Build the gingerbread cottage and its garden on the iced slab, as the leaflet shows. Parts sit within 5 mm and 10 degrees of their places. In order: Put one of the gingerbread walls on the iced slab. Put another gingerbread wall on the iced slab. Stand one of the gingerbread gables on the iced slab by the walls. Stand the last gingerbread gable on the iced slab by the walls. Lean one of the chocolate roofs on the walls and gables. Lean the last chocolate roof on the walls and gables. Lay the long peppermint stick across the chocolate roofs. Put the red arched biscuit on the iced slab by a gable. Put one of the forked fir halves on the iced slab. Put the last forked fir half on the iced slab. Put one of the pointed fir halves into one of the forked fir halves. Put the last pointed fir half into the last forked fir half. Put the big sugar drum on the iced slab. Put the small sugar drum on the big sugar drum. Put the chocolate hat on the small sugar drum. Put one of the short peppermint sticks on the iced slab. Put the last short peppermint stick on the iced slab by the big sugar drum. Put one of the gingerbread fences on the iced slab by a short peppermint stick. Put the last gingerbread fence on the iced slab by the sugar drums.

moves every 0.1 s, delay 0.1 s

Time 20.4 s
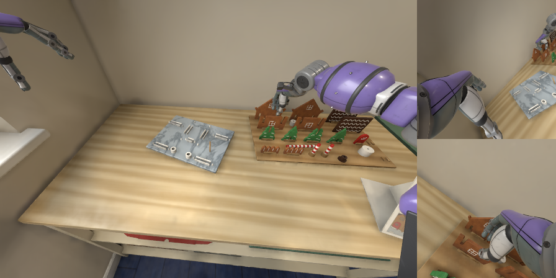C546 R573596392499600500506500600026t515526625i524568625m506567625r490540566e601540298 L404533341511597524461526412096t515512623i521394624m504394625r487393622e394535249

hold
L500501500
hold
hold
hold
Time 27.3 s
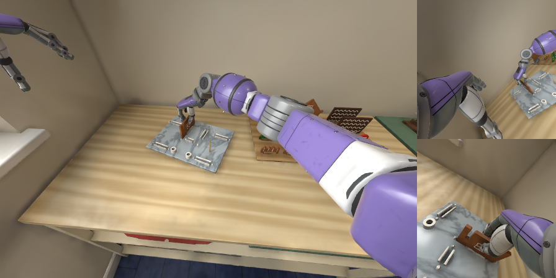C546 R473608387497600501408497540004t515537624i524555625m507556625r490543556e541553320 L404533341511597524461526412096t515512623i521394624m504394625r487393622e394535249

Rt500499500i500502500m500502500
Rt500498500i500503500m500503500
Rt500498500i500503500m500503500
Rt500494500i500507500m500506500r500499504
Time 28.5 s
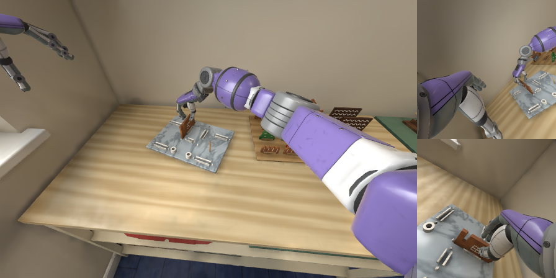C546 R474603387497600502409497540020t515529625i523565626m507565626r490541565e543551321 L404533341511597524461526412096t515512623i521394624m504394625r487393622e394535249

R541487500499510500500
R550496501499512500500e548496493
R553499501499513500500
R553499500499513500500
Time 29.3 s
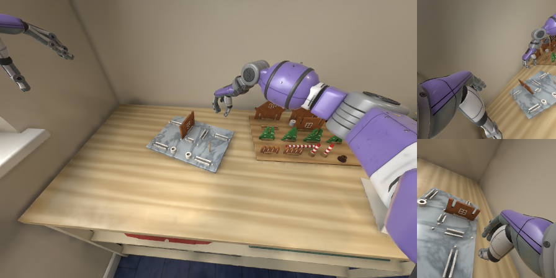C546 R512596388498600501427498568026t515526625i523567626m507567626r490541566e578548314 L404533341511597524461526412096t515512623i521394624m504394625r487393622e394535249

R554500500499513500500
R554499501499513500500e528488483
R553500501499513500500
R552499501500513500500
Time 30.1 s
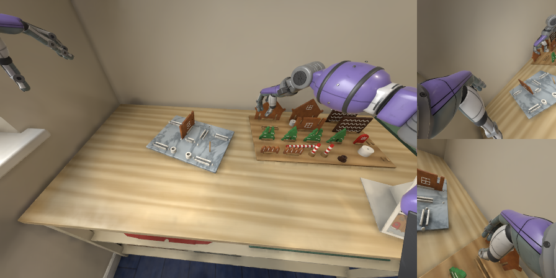C546 R561595388499600501460498592026t515526625i523567626m507567626r490541566e601540299 L404533341511597524461526412096t515512623i521394624m504394625r487393622e394535249

R553499501500513500500
R552500500500513499500
R554500501500514499500
R553500501499513500500
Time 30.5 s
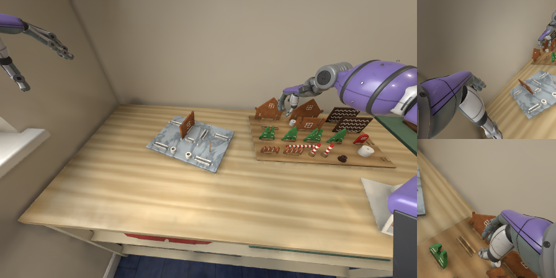C546 R583595389500600501478499598026t515526625i523567626m507567626r490541566e606537294 L404533341511597524461526412096t515512623i521394624m504394625r487393622e394535249

R553499501499513500500
R553499500500513499500
R550500500500513499500
R542502500500511499500
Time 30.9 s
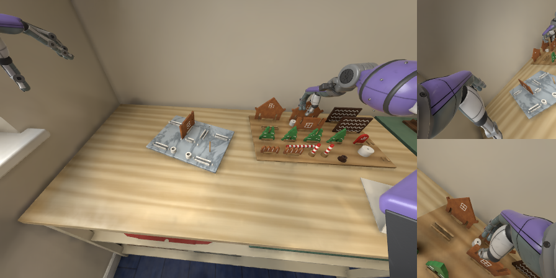C546 R605595389500600500497500600026t515526625i523567626m507567626r490541566e608535292 L404533341511597524461526412096t515512623i521394624m504394625r487393622e394535249

R528506501500507500500
R515506501500503500500
hold
R501501500500501499500
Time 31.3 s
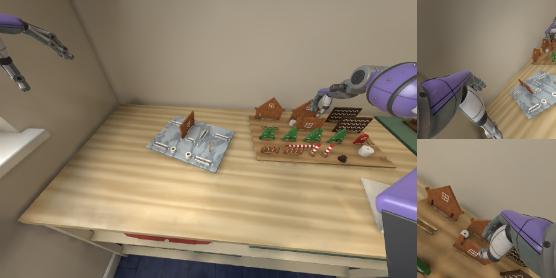C546 R616596389499600500506500600026t515526625i523567626m507567626r490541566e607537292 L404533341511597524461526412096t515512623i521394624m504394625r487393622e394535249

hold
R500500500
hold
hold
R500508499
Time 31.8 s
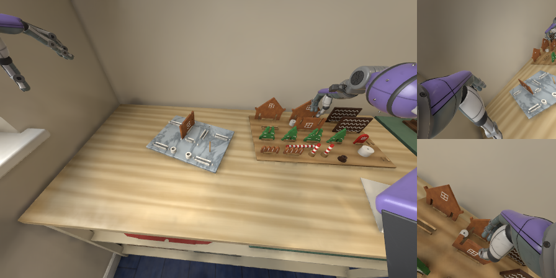C546 R616596389500600500507500600026t515526625i523567626m507567626r490541566e607537292 L404533341511597524461526412096t515512623i521394624m504394625r487393622e394535249

R500517499
R499524500
R500525500t500504500i500496500m500496500
R500521500t500505499i500497499m500498499
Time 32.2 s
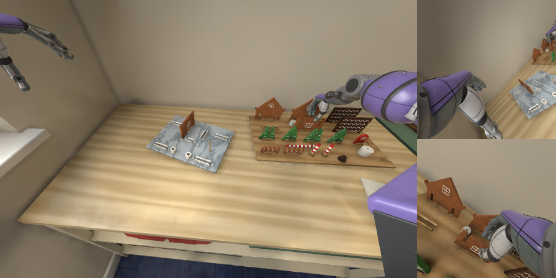C546 R616604389500600500507500600025t515526625i523567626m507567626r490541566e606539293 L404533341511597524461526412096t515512623i521394624m504394625r487393622e394535249

R500515500t501509498i500495499m499496498r500500498e496503503
Rt500502500i500499500m500499500r500499500
R500502500t500504499i500497500m500497500r500500499
Rt500507498i499496499m500496499r500500497
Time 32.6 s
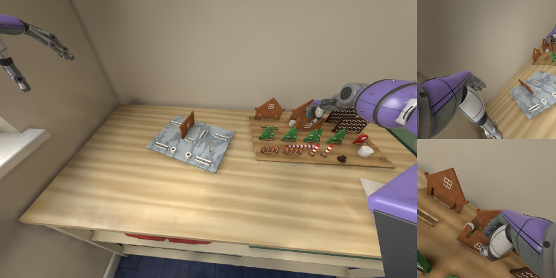C546 R616609389500600500507500600015t515533624i523563625m506563625r490540565e604541295 L404534341511597524461526412096t515512623i521394624m504394625r487393622e394535249

R500500500t500501500i500496500m500497500r500500501
Rt500500502i500497501m500496501
Ri501498501
Rt500502501i500495500m500496500
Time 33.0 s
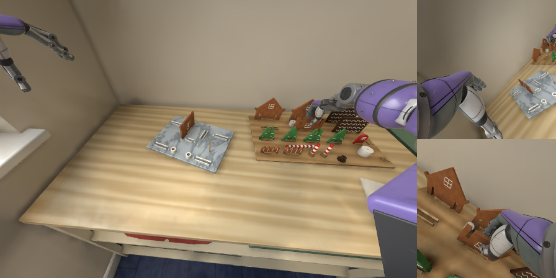C546 R616610389500600500507500600009t515535624i523559626m506559625r490540566e604541295 L404534341511597524461526412096t515512623i521394624m504394625r487393622e394535249

Rt500505500i500494500m500495500
Rt500506500i500494500m500495500
Rt500503499i500498499m500499499
Rt501508497i499497498m500498498r500500499
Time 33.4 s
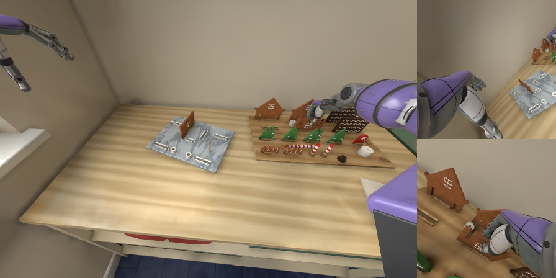C546 R616609389500600500507500600005t515535626i524555626m507555626r490540566e604541295 L404534341511597524461526412096t515512623i521394624m504394625r487393622e394535249

Rt501514495i498495497m499496497r500500497
Rt501515494i498493497m499494497
R500494500t501514495r500500497
R499485500r500500497
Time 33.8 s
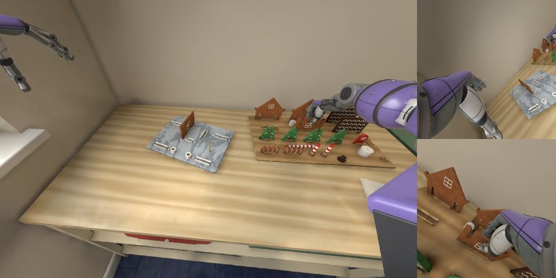C546 R616610389500600500507500600003t515537624i523555626m506556625r490540564e604541295 L404534341511597524461526412096t515512623i521394624m504394625r487393622e394535249

R490477499500497500500r500500497
R474475498500492501500r500500497
R461481497500489500500
R451488496500486500500r500501497
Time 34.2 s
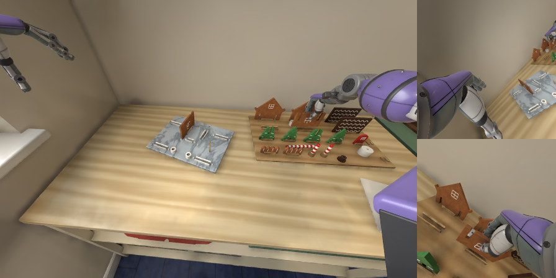C546 R609601389500600500499500600003t515537624i523555625m506556625r490540560e607537292 L404534341511597524461526412096t515512623i521394624m504394625r487393622e394535249

R448495496500485501500
R447498496500485501500
R448500496500485500500r500501498
R446501496500484500500
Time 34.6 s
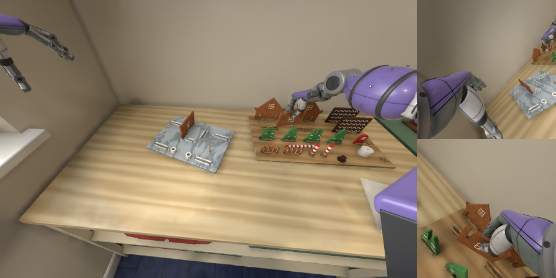C546 R587599387500600501478500598003t515537624i523555625m506556625r490541558e608536291 L404534341511597524461526412096t515512623i521394624m504394625r487393622e394535249

R446502496499484500500
R446502496499485501500r500502499
R446502496500485501500e489507512
R448502495500485500500e487506514
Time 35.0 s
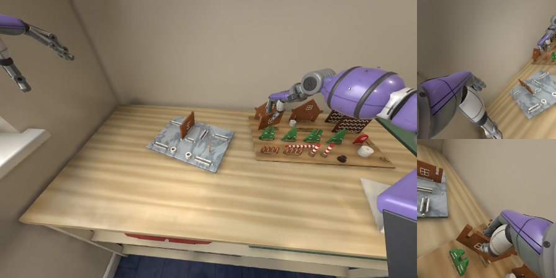C546 R564599385500600500457500590003t515537624i523555625m506556625r490543556e604539295 L404534341511597524461526412096t515512623i521394624m504394625r487393622e394535249

R448502495500484500500e485508515
R447502496500484500500
R448502496500485501500
R448501496500485501500
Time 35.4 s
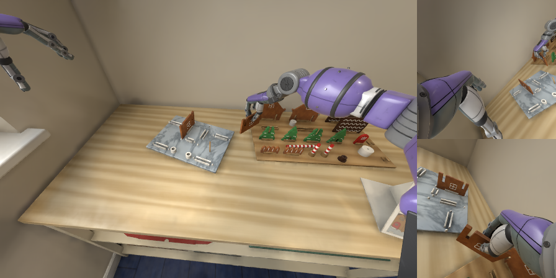C546 R545600383500600500440500580003t515537624i523555625m506556625r490544555e598542301 L404533341511597524461526412096t515512623i521394624m504394625r487393622e394535249

R446502495500485500500
R448502496500485500500
R448502496500485500500
R446502496500485500500e467506518
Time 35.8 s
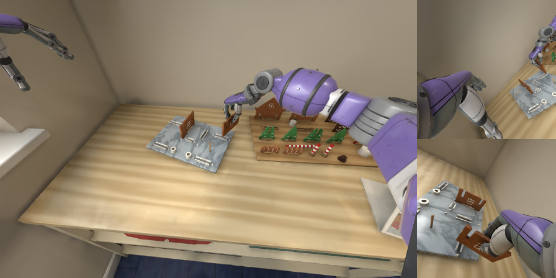C546 R523601381500600500424500565003t515537624i523555625m506556625r490544555e587547309 L404533341511597524461526412096t515512623i521394624m504394625r487393622e394535249

R448502496500485500500
R451502496500486500500
R460504496500489500500
R471506498501492501500
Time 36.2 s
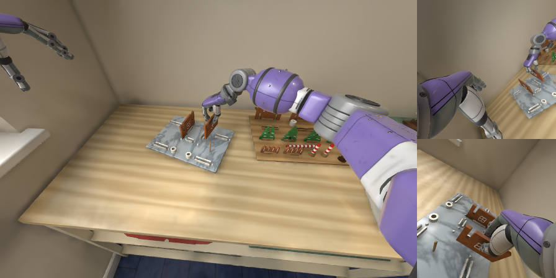C546 R501601379500600500412500547003t515537624i523555625m506556625r490544555e573550315 L404533341511597524461526412096t515512623i521394624m504394625r487393622e394535249

R486506499501496501500
hold
R499501500
R500500500500500500500
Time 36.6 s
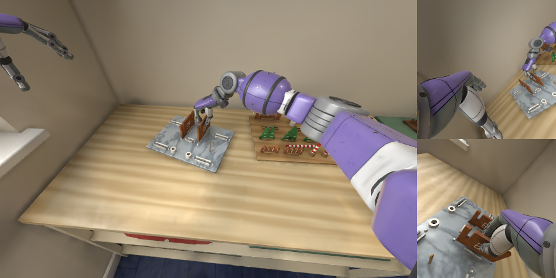C546 R493604378499600500408499540003t515537624i523555625m506556625r490544555e566552317 L404533341511597524461526412096t515512623i521394624m504394625r487393622e394535249

hold
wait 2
R500502500
R500505500500501500500
R500507500
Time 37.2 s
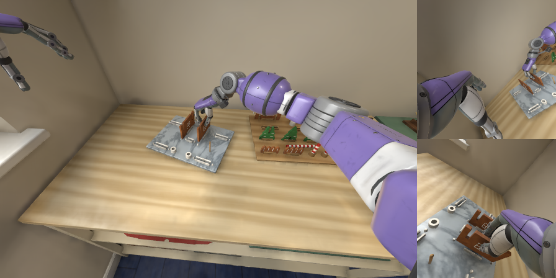C546 R493604379499600500408499540003t515537624i523555625m506556625r490544555e566552317 L404533341511597524461526412096t515512623i521394624m504394625r487393622e394535249

R500507500
R500507500
R500507500
hold
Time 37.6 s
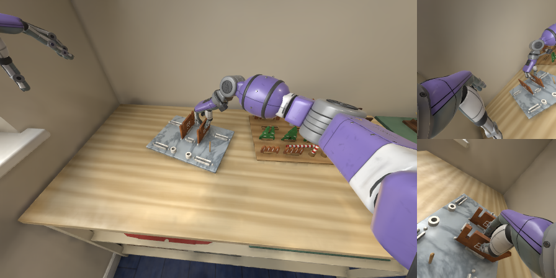C546 R493607378499600500409499540003t515537624i523555625m506556625r490544555e566554317 L404533341511597524461526412096t515512623i521394624m504394625r487393622e394535249

hold
R500502499
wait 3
R499504499t502509497i499494498m500495498
Rt501503499i500498499m500498499
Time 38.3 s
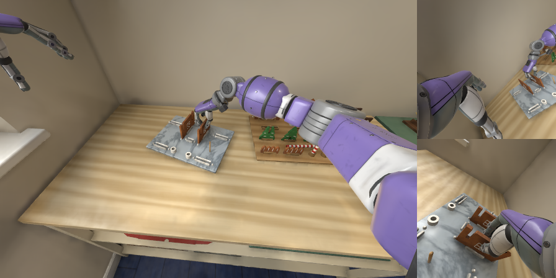C546 R493608379499600501409499540003t514537624i523555625m506556625r490544555e566554317 L404533341511597524461526412096t515512623i521394624m504394625r487393622e394535249

Rt500499500i500501500m500501500
Ri500502500m500502500
Rt500499500i500502500m500503500
Rt500498500i500503500m500503500
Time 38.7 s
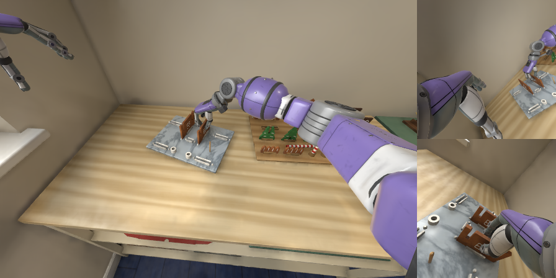C546 R493609379499600500408499540006t515535624i524557625m506557625r490544555e565554317 L404533341511597524461526412096t515512623i521394624m504394625r487393622e394535249

Rt500494500i500506500m500505500r500499502
Ri500506500m500505500r500498505
Rr500497506
Rr500498507
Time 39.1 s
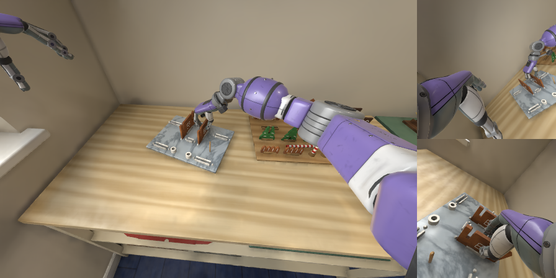C546 R493609379499600500408499540017t514530624i524563625m506563625r490542559e565554317 L404533341511597524461526412096t515512623i521394624m504394625r487393622e394535249

R500498500r500499505
R500489500r500500504
R502479501t501498500i500503500m500503500r500500502
R509472503500503500500t501497500i500504500m500504500
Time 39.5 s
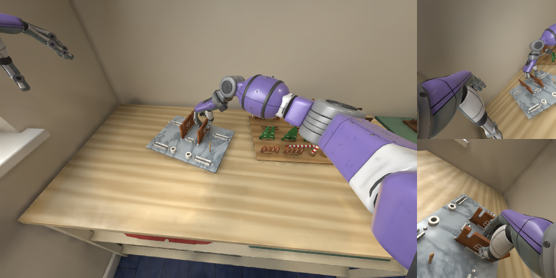C546 R493607379499600500409499540019t514529624i524564625m506564625r490540565e566554317 L404533341511597524461526412096t515512623i521394624m504394625r487393622e394535249

R518470507499508500500i500503500e515483500
R530476512499513500500t500498500
R539485515500517500500
R544492516500518500500
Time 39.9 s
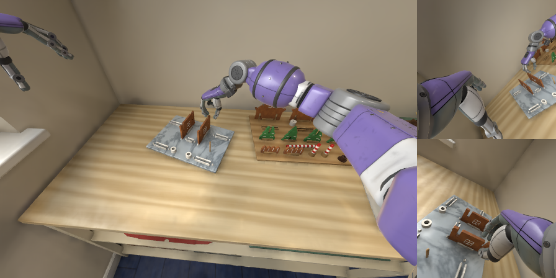C546 R502595382500600500415500553026t515527624i524567625m506568625r490540566e572548317 L404533341511597524461526412096t515512623i521394624m504394625r487393622e394535249

R544492517500518500500
R545492518500519500500
R544492517500519500500
R545492517500519499500
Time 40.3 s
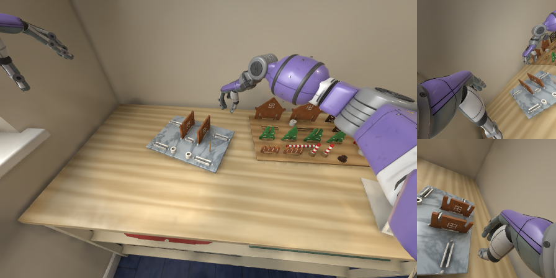C546 R521591390499600500433499574026t515526624i524567625m506568625r490540566e581545313 L404533340511597524461526412096t515512623i521394624m504394625r487393622e394535249

R544492517500519499500e512490494
R544492517500519500500e510490496
R545492518500519500500
R544493517500519500500
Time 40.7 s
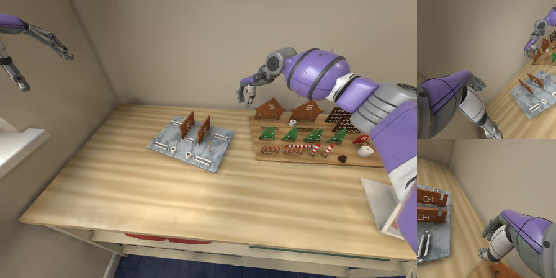C546 R538589396500600500453500588026t515526624i524567625m506568625r490540566e586542311 L404533341511597524461526412096t515512623i521394624m504394625r487393622e394535249

R545491517500519499500
R543492516500518499500
R544492517500519500500
R542493517501518500500
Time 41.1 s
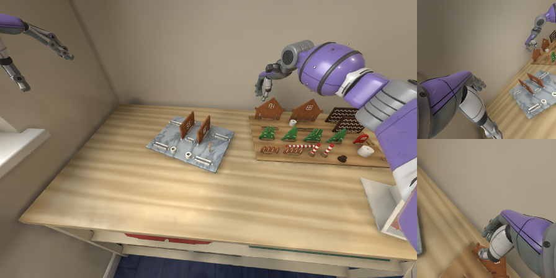C546 R556585403500600500479500598026t515526624i524567625m506568625r490540566e588540310 L404533341511597524461526412096t515512623i521394624m504394625r487393622e394535249

R539494515501517499500
R530499511500513499500
R520503508500509499500
R509504504
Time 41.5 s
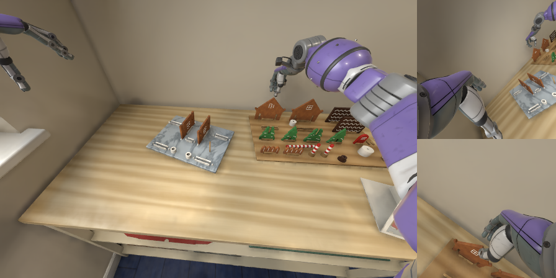C546 R574583410499600500504500600026t515526624i524567625m506568625r490540566e585539312 L404533341511597524461526412096t515512623i521394624m504394625r487393622e394535249

hold
hold
hold
hold
R499509500
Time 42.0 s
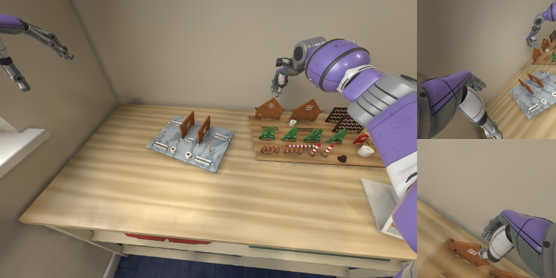C546 R575584411500600500506500600026t515526624i524567625m506568625r490540566e584539312 L404533341511597524461526412096t515512623i521394624m504394625r487393622e394535249

R499519500500501500500
R499526501
R500528501t500503500i500497500m500498500e497507500
R500523500i500499500m500499500
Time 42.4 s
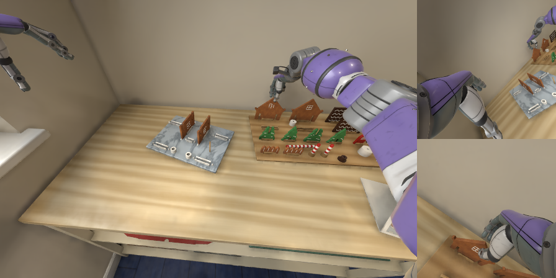C546 R575592411500600500507500600026t515526624i524567625m506568625r490540566e583541312 L404533341511597524461526412096t515512623i521394624m504394625r487393622e394535249

R500517499t500508498i500497499m500497499r500500499
R500508500t500501500i500499500m500499500r500500501
R500503500t500504499i500497500m500498500r500500499
Rt501507498i499496499m500496499r500500497 L500500500
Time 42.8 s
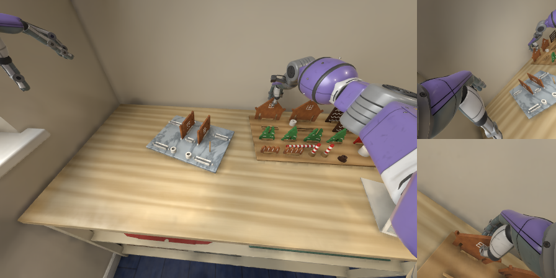C546 R575598411500600500507500600018t515531624i524564625m506565625r490540566e583543312 L404533341511597524461526412096t515512623i521394624m504394625r487393622e394535249

Rt500502500i500497500m500496500r500500501
Rt499500501i500497500m500496500r500500502
Rt499498502m500497501r500500502
Rt500501501i500496501m500496501
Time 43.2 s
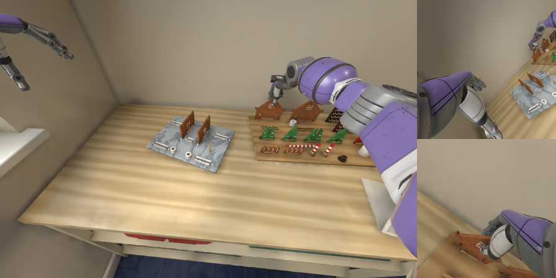C546 R575598411500600500507500600012t515534623i523561625m506561625r490540566e583543312 L404533340511597524461526412096t515512623i521394624m504394625r487393622e394535249

Rt500504500i500496500m500496500
Rt500505500i500495500m500495500
Rt500505500i500494500m500495500
Rt500501500i500499500m500499500
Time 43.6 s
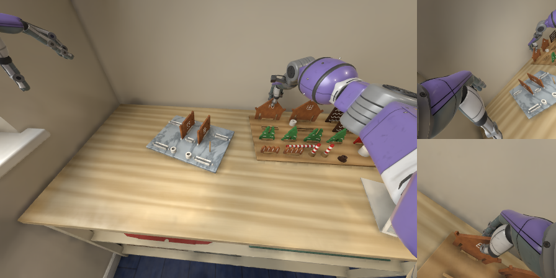C546 R575598411500600500507500600005t515536625i524557626m506557626r490540566e583543312 L404533340511597524461526412096t515512623i521394624m504394625r487393622e394535249

Rt501507497i499497498m500498498r500500499
Rt501513495i499496497m500496497r500500497
R500499500t501515494i499494497m500494496
R499489500t501513495r500500497
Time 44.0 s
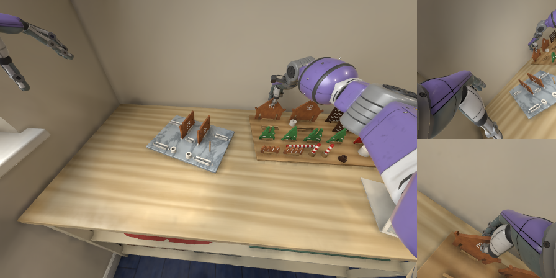C546 R575598410500600500507500600004t515537624i524556625m506556625r490540564e583543312 L404533340511597524461526412096t515512623i521394624m504394625r487393622e394535249

R496479500i498493498m499493497r500500497
R480477496500502501500t501513496
R463479492500504500500r500500497
R453483490500505500500
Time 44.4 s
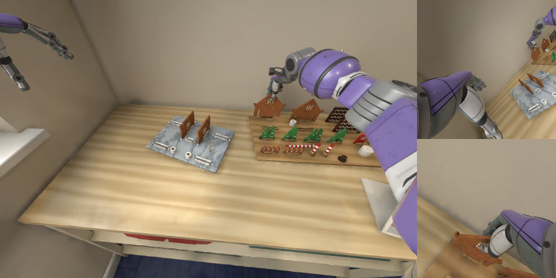C546 R569591409500600500509500600003t515537624i523556625m506556625r490540561e584541312 L404533340511597524461526412096t515512623i521394624m504394625r487393622e394535249

R449486490500506500500m500494497r500501497
R447487490499506500500
R447487490499506500500e481496510
R448487489500506500500r500501498e479495511
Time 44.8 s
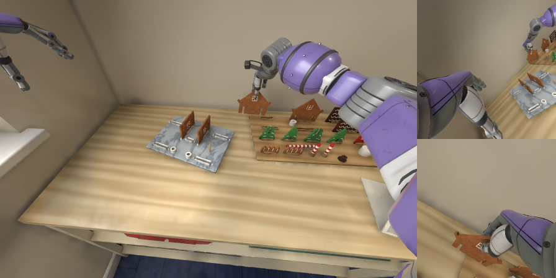C546 R548584405500600500517500599003t515538624i523556625m506556625r490541558e581540314 L404533340511597524461526412096t515512623i521394624m504394625r487393622e394535249

R448488489500506500500e476495511
R448488489499506500500e471497512
R447487490500505500500
R447487490500505500500
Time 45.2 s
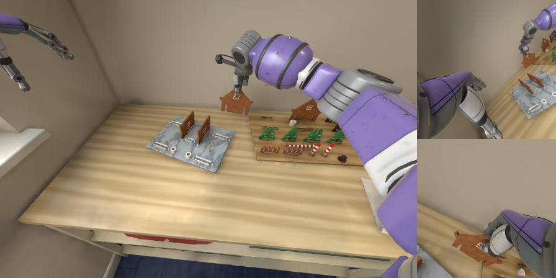C546 R526579400500600500526500597003t515538624i523556625m506556625r490542556e571538319 L404533341511597524461526412096t515512623i521394624m504394625r487393622e394535249

R448487490500506500500
R448488489499506500500
R447488489500506500500
R451491490500505499500e456491503
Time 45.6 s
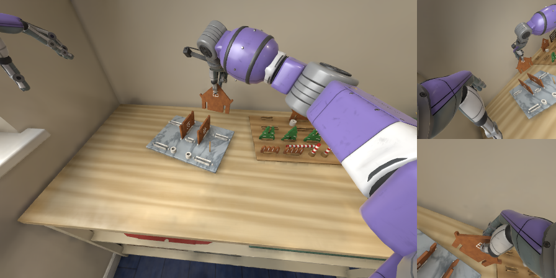C546 R506575396500600500533500594003t515538624i523556625m506556625r490542556e554537323 L404533340511597524461526412096t515512623i521394624m504394625r487393622e394535249

R456495491500505500500e459491501
R471505494
R487514497500501500500
R498511500
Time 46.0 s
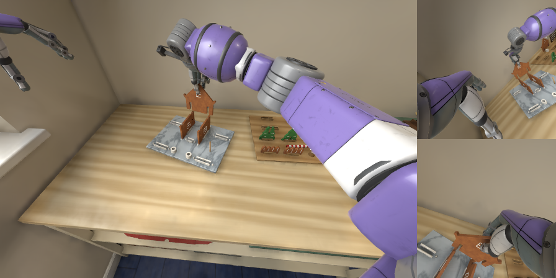C546 R488574393500600500540500592003t515538624i523556625m506556625r490542556e538535323 L404533341511597524461526412096t515512623i521394624m504394625r487393622e394535249

R500504500
hold
hold
hold
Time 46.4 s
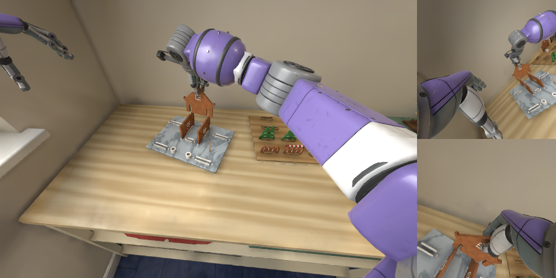C546 R487576392500600500539500592003t515538624i523556625m506556625r490542556e538537323 L404533341511597524461526412096t515512623i521394624m504394625r487393622e394535249

hold
R500500500501500500500
R500501500502500500500
R500502500502499500500
R500503499
